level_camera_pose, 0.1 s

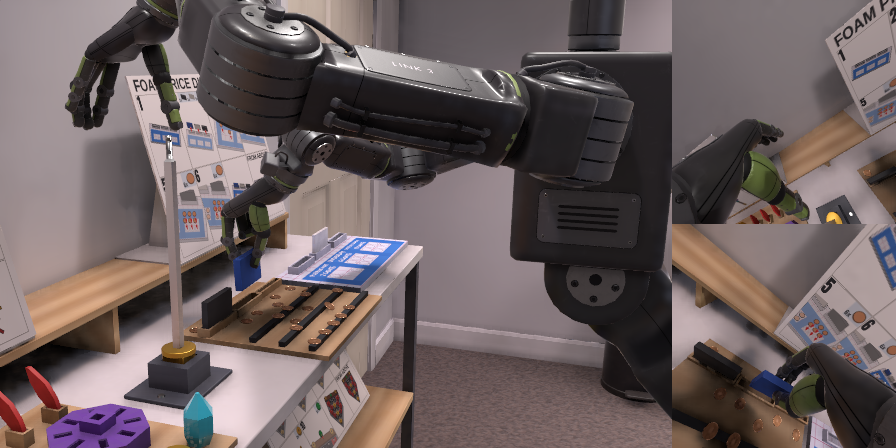R -141 309 1092, 1 100 0, -94 1 34, 8, tips 15 35 124, 24 57 126, 6 59 125, -10 41 58, -21 40 53. L -253 71 889, 0 100 0, 95 0 -31, 96, tips 15 12 123, 21 -106 124, 4 -106 125, -13 -107 122, -28 -104 102. Base. Camera 395, 0 22 97, 100 -1 0
R465577523501600500406501534008t500500500i500500500m500500500r500500500l500500500 L437518472500600500595500469096t500500500i500500500m500500500r500500500l500500500 B500500500

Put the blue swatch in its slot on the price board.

R469574533501600500406501534000t501510497i499495498m500497499l500501499
